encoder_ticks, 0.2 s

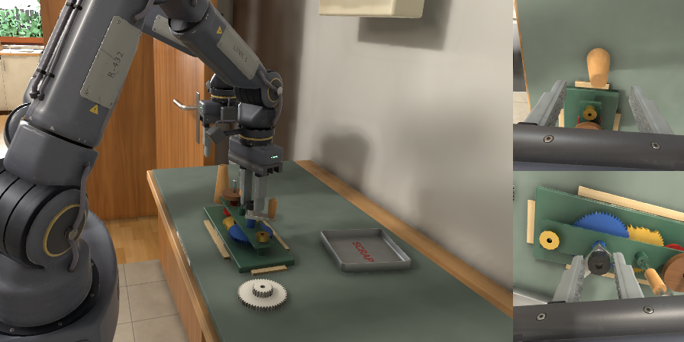R joints -44 39 -23 97 -5 56 13, 442 -33 992, 0 0 -100, -25 97 0, 31. L joints 8 25 20 97 -31 67 -69, 466 204 1027, 0 0 -100, 100 -7 0, 70. Torso joints 544. Base. Camera 106 -772 1330, 40 86 -32, 91 -40 5
1548,2490,1787,3146,1993,2682,2201,31,2136,2337,2277,3148,1694,2805,1267,70,544,0,0,2048

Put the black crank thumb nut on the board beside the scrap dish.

1490,2508,1702,3149,2061,2678,2498,31,2136,2336,2277,3148,1695,2805,1267,70,544,0,0,2048
